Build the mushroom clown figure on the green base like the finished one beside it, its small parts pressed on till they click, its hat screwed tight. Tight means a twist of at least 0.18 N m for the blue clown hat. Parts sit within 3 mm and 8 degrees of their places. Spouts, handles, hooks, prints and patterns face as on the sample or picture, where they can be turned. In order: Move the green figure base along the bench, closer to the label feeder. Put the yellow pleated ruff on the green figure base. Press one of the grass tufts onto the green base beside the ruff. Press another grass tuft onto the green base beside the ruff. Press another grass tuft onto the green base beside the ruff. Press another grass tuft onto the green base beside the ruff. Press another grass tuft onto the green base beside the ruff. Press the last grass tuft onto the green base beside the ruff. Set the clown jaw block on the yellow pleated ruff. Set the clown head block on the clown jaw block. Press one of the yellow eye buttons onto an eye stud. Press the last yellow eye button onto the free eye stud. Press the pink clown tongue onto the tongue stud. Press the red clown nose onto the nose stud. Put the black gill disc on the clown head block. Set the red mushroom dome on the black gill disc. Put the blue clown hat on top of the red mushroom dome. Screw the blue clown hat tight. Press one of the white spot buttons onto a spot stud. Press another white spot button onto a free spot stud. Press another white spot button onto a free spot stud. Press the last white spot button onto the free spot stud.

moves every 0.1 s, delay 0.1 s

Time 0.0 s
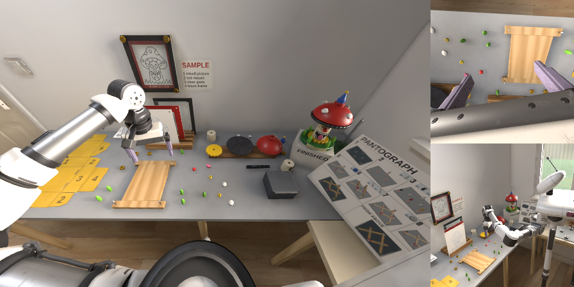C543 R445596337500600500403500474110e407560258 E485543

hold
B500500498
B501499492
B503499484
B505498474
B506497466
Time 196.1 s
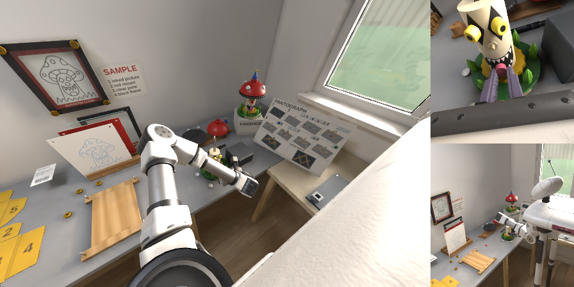C543 R505651365455550574586501551017e457570327 E469543

R501501497499500500510
R501501497499500500509
hold
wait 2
R501499500
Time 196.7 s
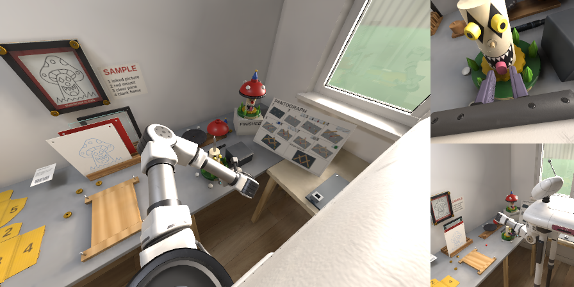C543 R505651364455550574586502551026e457570327 E469543

hold
hold
hold
R505495492500500500509
R510491483e509495503
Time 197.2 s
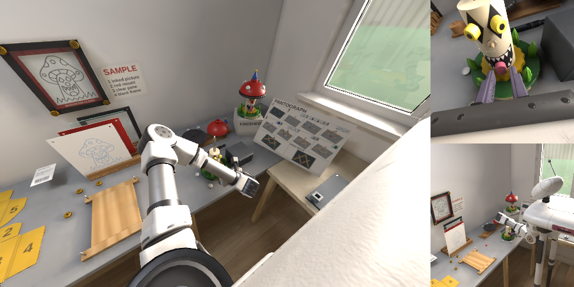C543 R505651364455550574586502551026e457570327 E469543

R514488478498502501500e516486504
R513488479496504502500e516478503
R509490482491507502500e506476498
R503492485487509503500
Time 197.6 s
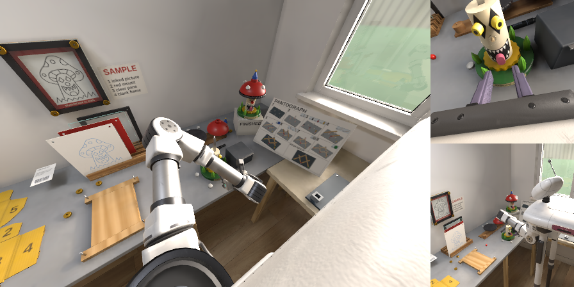C543 R510646356457552574588505547035e462565329 E469543

R497493488485510505500
R491494489484511506500e477482486
R486494491484510506500e472482483
R480494492483509506500e470481480
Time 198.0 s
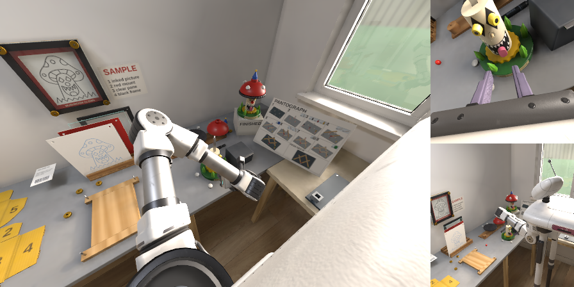C543 R509643351463564567593520532035e457556325 E469543

R474494495483508506500e462487476
R468494496483508505500e453497470
R461496497482507504500e446506464
R455495499481506503500e449503459
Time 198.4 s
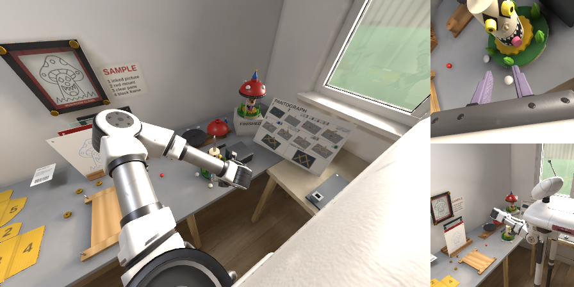C543 R498641349465576555593532515035e442552316 E469543

R450496501482505501500e452498453
R446497502483504499500e453505449
R444498504485504496500e458506447
R444499506487503494500e464505448
